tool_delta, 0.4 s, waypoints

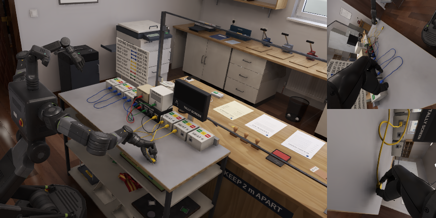R 34 1068 1290, 47 63 -62, 79 0 61, 4, tips 16 33 124, 16 60 126, 7 44 67, -10 42 60, -21 41 54. L -565 866 2045, 25 94 23, -67 0 74, 20, tips 15 -22 125, 15 -71 126, 6 -43 74, -10 -40 66, -21 -39 59. Base. Camera 1941, 4 49 87, 100 -9 0

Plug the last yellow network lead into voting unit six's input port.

R495501495500500500496t501519493i503481492m500500498r500501497l500501498 L500500500500500500501t500500500i500501500m500500500r500500500l501500499 B500500500
